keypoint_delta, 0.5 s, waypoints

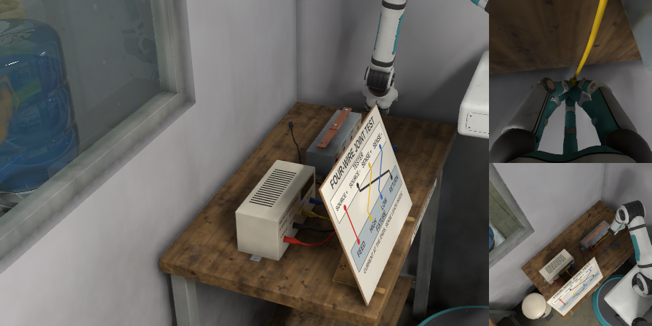R 387 997 2011, 16 68 71, -28 -66 70, 1, tips 0 -11 146, 16 2 147, 3 2 142, -6 8 146, -8 -3 145. Base. Camera 1069, -2 51 86, 100 5 0

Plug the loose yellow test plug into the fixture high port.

R512496484500509491490499504t500520486i468504477m488486485r516479480l524509480
